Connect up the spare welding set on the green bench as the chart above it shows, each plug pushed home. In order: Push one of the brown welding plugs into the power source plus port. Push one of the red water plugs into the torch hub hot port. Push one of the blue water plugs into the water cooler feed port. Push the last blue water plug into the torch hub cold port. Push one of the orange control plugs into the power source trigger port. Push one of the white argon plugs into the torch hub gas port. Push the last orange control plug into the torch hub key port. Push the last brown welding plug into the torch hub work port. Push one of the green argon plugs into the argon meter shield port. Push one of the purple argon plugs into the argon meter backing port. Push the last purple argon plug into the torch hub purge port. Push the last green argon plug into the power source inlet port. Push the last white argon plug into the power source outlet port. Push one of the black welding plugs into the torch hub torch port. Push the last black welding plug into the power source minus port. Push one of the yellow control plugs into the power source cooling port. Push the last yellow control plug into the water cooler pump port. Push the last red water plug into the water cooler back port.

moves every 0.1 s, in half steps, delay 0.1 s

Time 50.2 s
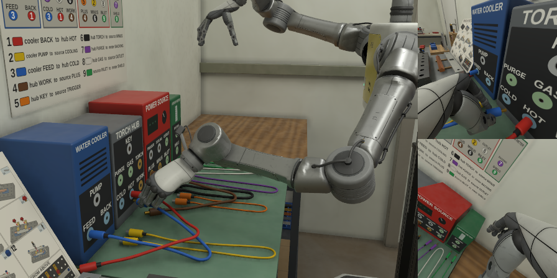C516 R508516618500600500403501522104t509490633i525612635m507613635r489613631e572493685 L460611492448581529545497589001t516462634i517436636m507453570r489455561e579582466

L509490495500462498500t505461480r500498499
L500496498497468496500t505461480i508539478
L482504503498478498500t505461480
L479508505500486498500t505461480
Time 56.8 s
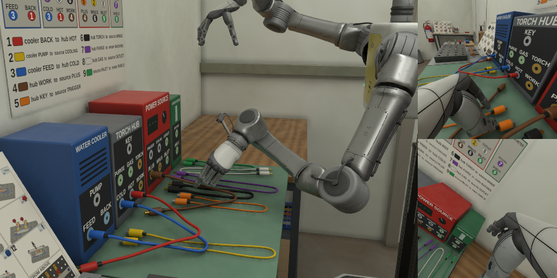C516 R508516618500600500403500522104t509490633i525612635m507613635r489613631e572493685 L490615531445582516524497597010t515468635i516431636m507453580r489456572e582600491

L469540521499498494500
L481540509
L494532503
L500520502
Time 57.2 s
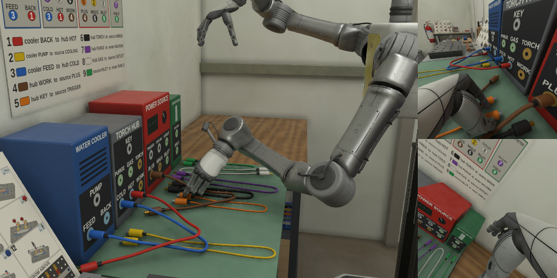C516 R508516618500600500403500522104t509490633i525612635m507613635r489613631e572493685 L484623534448584515523497597010t515468635i516431636m507453580r489456572e580600495

hold
hold
hold
Lt500498500i500502500
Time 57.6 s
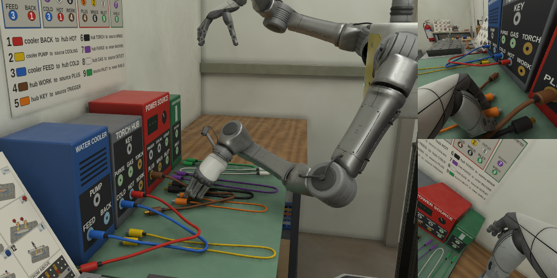C516 R508516618500600500403500522104t509490633i525612635m507613635r489613631e572493685 L484625535448584515523497597009t515468634i516431636m507453580r489456572e580600495

Lt501494500i501505500
Li501506500
Lt500497500i500504500
Lt502483495i503517495m500500498r500500498
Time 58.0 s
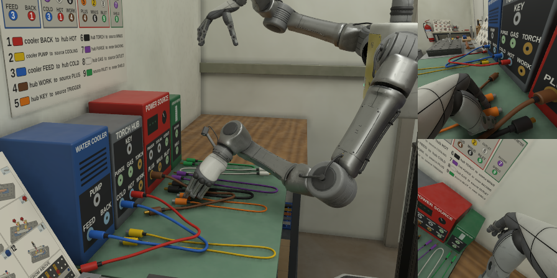C516 R508516618500600500403500522104t509490633i525612635m507613635r489613631e572493685 L484625535448584515523497597005t516465635i517433636m507453580r489456572e580600495

Lt504468487i506532486m500500496r500500497
Lt506457478i508542476r500500497
L500486500t506458478m500500497r500500497
L500462500t506459479m500500497r500500497
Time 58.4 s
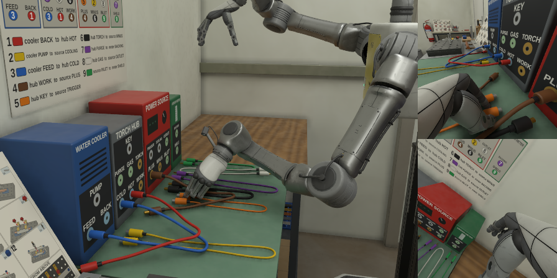C516 R508516618500600500403500522104t509490633i525612635m507613635r489613631e572493685 L484625535448584515523497597002t516463634i517435636m507453577r489456569e580600495

L500434502t505462481i508538479m500500497r500500497e472482502
L499418504t504468486i506533484m500500497r500500497e464476503
L488414512t505464483i507537481m500500497r500499497e454472517
L473420522498498498500t505460480i508540478m500500497r500499497e444470532
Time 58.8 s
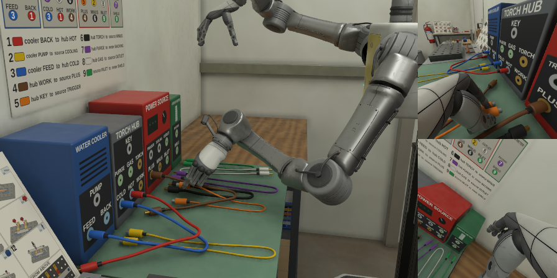C516 R508516618500600500403500522104t509490633i525612635m507613635r489613631e572493685 L483611535448584515523497597002t516463634i517435636m507453573r489456565e574596496

L458430532497498496500t506458479i509541477m500500497r500499497e436464546
L449438540499500494500t505465484i507536482m500500497r500499497e433458552
L445452538499500496500t503473489i505529488m500500497r500499497e440458549
L448472530t502477492i504524491m500499497e453464541
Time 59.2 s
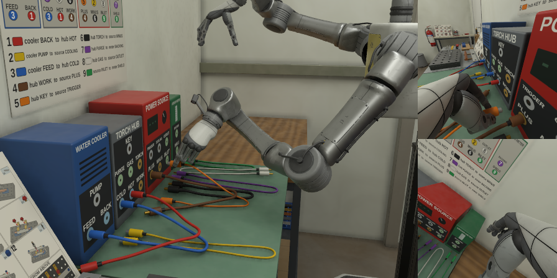C516 R508516618500600500403500522104t509490633i525612635m507613635r489613631e572493685 L474598542450586514522497597002t516462634i517435636m507452569r489455561e561588505

L460488518t503473489i505528488r500498499
L483496507500500500500t503469487i506532485
L498498500t504465484i507535483r500499501
Lt503472489i504529488
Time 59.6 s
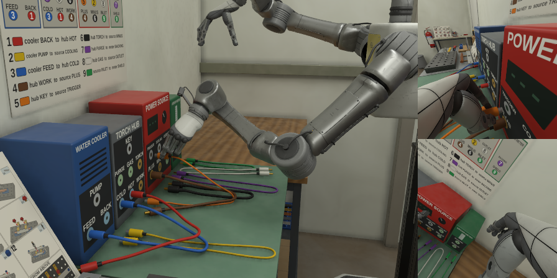C516 R508516618500600500403500522104t509490633i525612635m507613635r489613631e572493685 L467596545451586513522497598003t516463634i518435636m507451567r489453559e557585509

Lt502479493i503522492r499500500
Lt502479493
Lt503478492
Lt503478492m500500501
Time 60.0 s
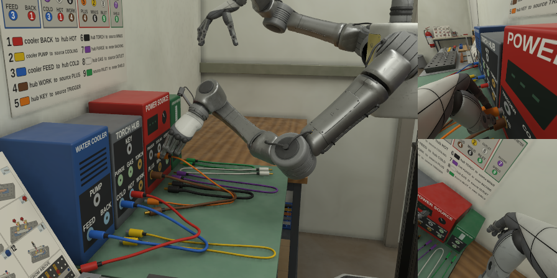C516 R508516618500600500403500522104t509490633i525612635m507613635r489613631e572493685 L467596545451586513522497598004t516464635i517435636m507451567r488453560e557585509

L498498500t503478492
L488498502t503478492
L484498504t503478492r501501501
L488496504t503478492
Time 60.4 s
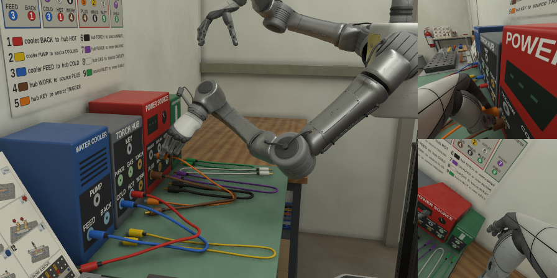C516 R508516618500600500403500522104t509490633i525612635m507613635r489613631e572493685 L465596545451586513522497598004t516463635i517435636m507452568r488453560e556584510

L492498503t503478492
L492498503t503478492
L494498503t503478493
Lt503476491i504523490
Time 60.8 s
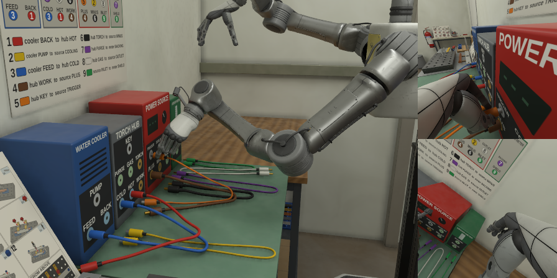C516 R508516618500600500403500522104t509490633i525612635m507613635r489613631e572493685 L463596546451586513522497598003t516463635i517435636m507452568r489454560e555583511

Lt503472489i505527488
Lt504468486i506531485
Lt505465484i507534483
L498498500t506460479i508539478
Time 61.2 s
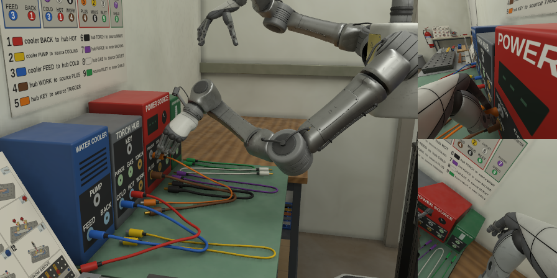C516 R508516618500600500403500522104t509490633i525612635m507613635r489613631e572493685 L463596546451586513522497598002t516463635i517436636m507451568r489454560e555583511

L494496503t506458478i509540477
L490496503t506458478i509540477
L486498504t506459479
L482498505t506459479i509541477
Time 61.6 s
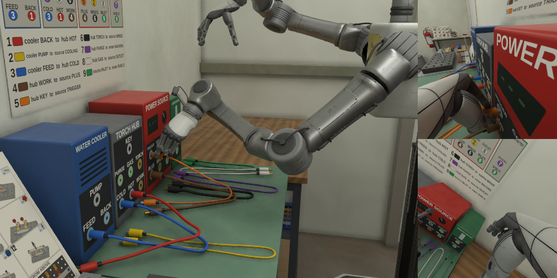C516 R508516618500600500403500522104t509490633i525612635m507613635r489613631e572493685 L462596546451586513522497598002t516462634i517435636m507451568r489454560e555583511

L480498505t506459479
L484500504t506459479
L486500502t506459479
L490502501t506459479
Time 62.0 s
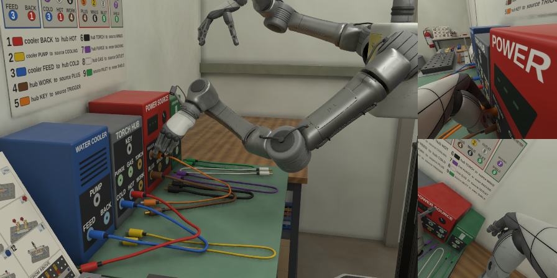C516 R509515618500600500403500522104t509490633i525612635m507613635r489613631e572493685 L461595547451586513522497598002t516462634i517436636m507451568r489454560e554582513

L498502498t506459478
L500502498t506459479
Lt506459479
Lt506459479
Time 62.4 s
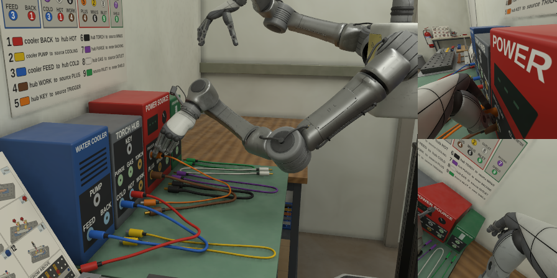C516 R508516618500600500403500523104t509490633i525612635m507613635r489613631e572493685 L461595547451586513522497598002t516462634i517435636m507451568r489454560e554582512

Lt506459479
Lt506459479
L498502500t502478492i504522491
Lt500499500i500501500
Lt500501500i500499500
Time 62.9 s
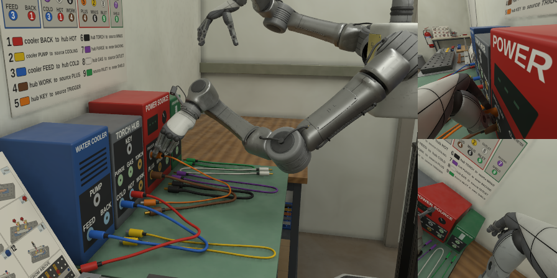C516 R508516618500600500403500522104t509490633i525612635m507613635r489613631e572493685 L461595547451586513522497598003t516463635i517435636m507451568r489454560e554582512

hold
Lt500500499i500500499
Li500499499
Lt499503499i499496499
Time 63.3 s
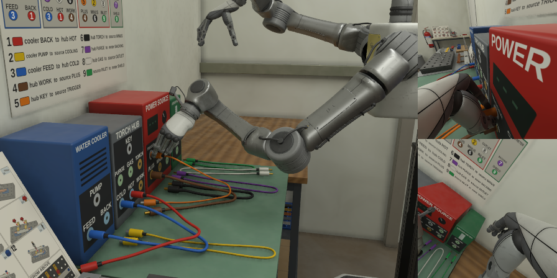C516 R508516618500600500403500522104t509490633i525612635m507613635r489613631e572493685 L460596547451586514522497598007t516465634i517433636m507451568r489454560e554582512

Lt499507500i499492500m500499504r500502505
Lt499509500m500502507r500501506
Lt499505500i500497500m500502509r500501506
Lt500501500m499500505r500501506
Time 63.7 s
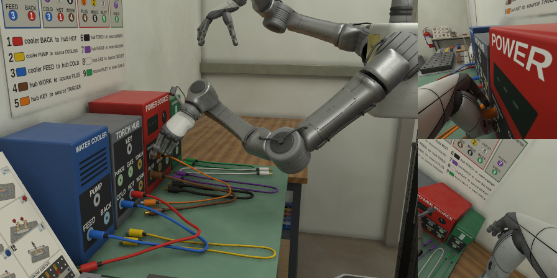C516 R508516618500600500403500522104t509490633i525612635m507613635r489613631e572493685 L460596547451586513522497598017t515473634i516425636m507453574r489455566e554582512

Lm499499504
L514480496i500501500m500500502r500501503
L531452487500502500500m500501503e497494482
L549436473500504500500m500500502r500500501e503496465
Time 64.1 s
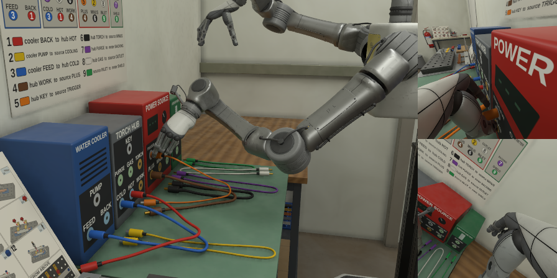C516 R508516618500600500403501522104t509490633i525612635m507613635r489613631e572493685 L463592546451586514523497597016t515472634i516426635m507453578r489457571e554582510

L560438455500508498500m500500502e511500448
L564444442497514496500e532528473
L565448434497518496500e552560523
L565454430497518494500e559568558
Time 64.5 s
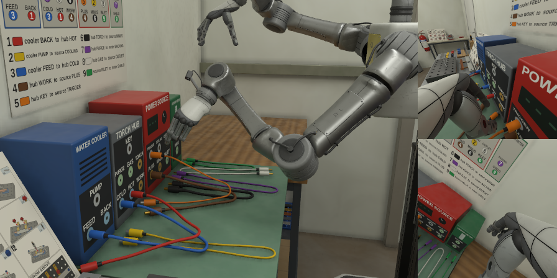C516 R508516618500600500403500522104t509490633i525612635m507613635r489613631e572493685 L476580535453587518532497595016t515472634i516426635m507453580r489456571e561588506

L566456428497516494500e550556569
L566456428495516497500e537538573
L566456426495516497500e524524581
L564456426495516497500e509504592
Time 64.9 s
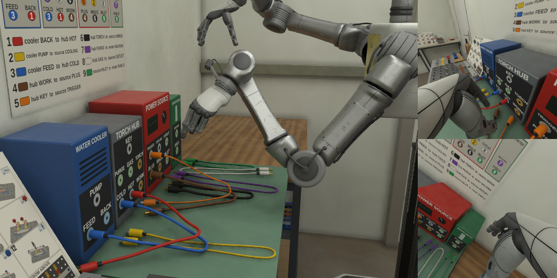C516 R508516618500600500403501522104t509490633i525612635m507613635r489613631e572493685 L491570518459588524546497589016t515472634i516426635m507453580r489456571e570598520

L566454426495516495500e493484602
L566454428495514495500e473462609
L566456428495514495500e454438612
L566456428495516495500e437410606
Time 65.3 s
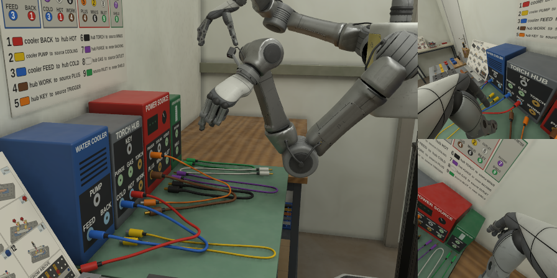C516 R508516618500600500403500522104t509490633i525612635m507613635r489613631e572493685 L503562505464589527555497584016t515472634i516426635m507453580r489456571e565591542

L567456430495516495500e424382590
L553466446495512495500e436392562
L529482474e468440529
L509494495497502496500
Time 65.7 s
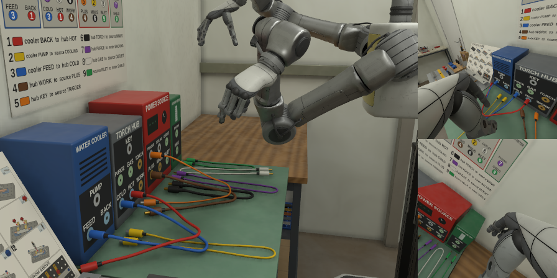C516 R508516618500600500403500522104t509490633i525612635m507613635r489613631e572493685 L513555494468590529562497578016t515472634i516426635m507453580r489456571e552571554

L502498500
hold
B500502500
B500508500
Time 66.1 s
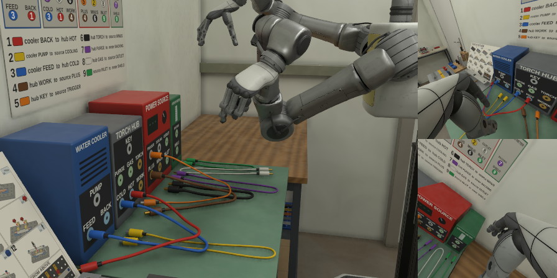C516 R508516618500600500403500522104t509490633i525612635m507613635r489613631e572493685 L513555494469591529563497578016t515472634i516426635m507453580r489456571e552571554

B500516500
B500525500
L501502492 B500534500
B500542500
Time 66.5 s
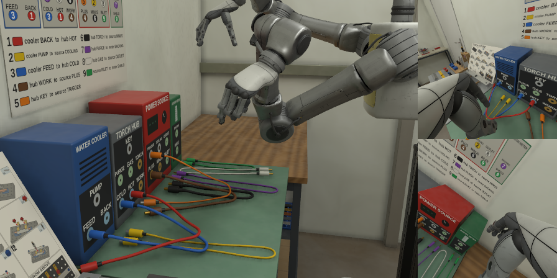C516 R505516607500600500403500522104t509490633i525612635m507613635r489613631e569493675 L510555483469591528563497578016t515472634i516426635m507453580r489456571e550571545

B500550500
B499556499
B499561499
B500565500
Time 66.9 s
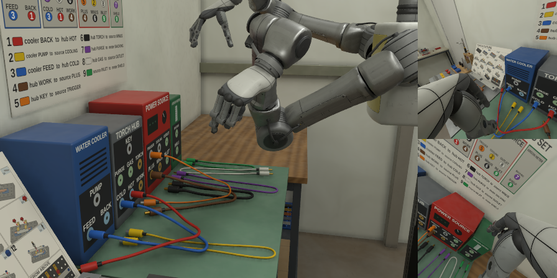C516 R501516587500600500403500523104t509490633i525612635m507613635r489613631e565493653 L506555463469591528563497578016t515472634i516426635m507453580r489456571e545571523

B500569500
B500572499
B499573499
B499573500
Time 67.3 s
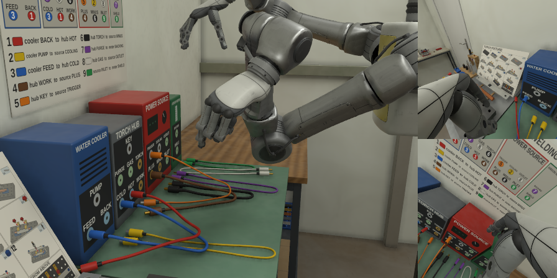C516 R494516558500600500403501523104t509490633i525612635m507613635r489613631e559493624 L499555434469591529563497578016t515472634i516426635m507453580r489456571e539571494

B499572500
B500570499
B500566499
B500562500
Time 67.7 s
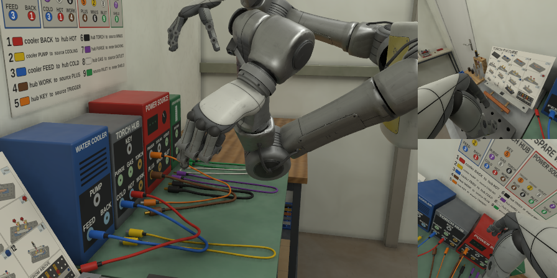C516 R488516529500600500403500523104t509490633i525612635m507613635r489613631e552493596 L492555405469591529563497578016t515472634i516426635m507453580r489456571e532571466

B500556500
B500550500
B500543500
B499535500
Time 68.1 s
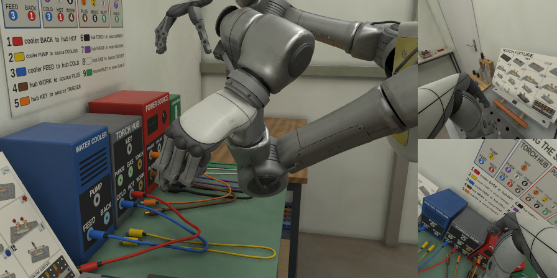C516 R483516508500600500403500523104t509490633i525612635m507613635r489613631e547493575 L487555384469591529563497578016t515472634i516426635m507453580r489456571e527571445

B499526500
B500518500
B500509500
hold
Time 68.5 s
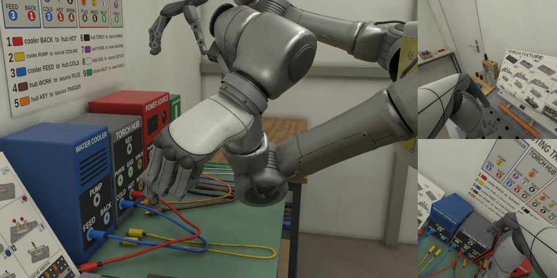C516 R481516500500600500403500523104t509490633i525612635m507613635r489613631e546493567 L486555376469591529563497578016t515472634i516426635m507453580r489456571e526571437

hold
hold
hold
hold
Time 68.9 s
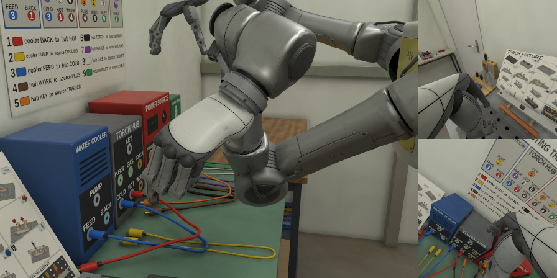C516 R482516501500600500403500523104t509490633i525612635m507613635r489613631e546493567 L486555377469591529563497578016t515472634i516426635m507453580r489456571e526571437

hold
hold
hold
hold
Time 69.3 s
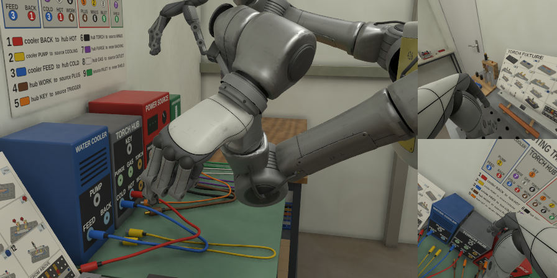C516 R482516500500600500403500523104t509490633i525612635m507613635r489613631e546493567 L486555377469591529563497578016t515472634i516426635m507453580r489456571e526571437

Ri498500500m499490500r500496501
Ri495500500m498463491r499475498
Ri493500500m499442467r499439478
Ri494500499m501450450r500438450
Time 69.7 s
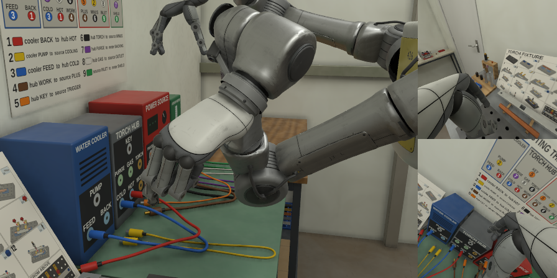C516 R482516500500600500403500523087t509490633i520612635m505573624r487581628e546493567 L486555377469591529563497578016t515472634i516426635m507453580r489456571e526571437

Rm501474461r502463445
Rr502490464
Rm501498493
Rm500500495r500500496
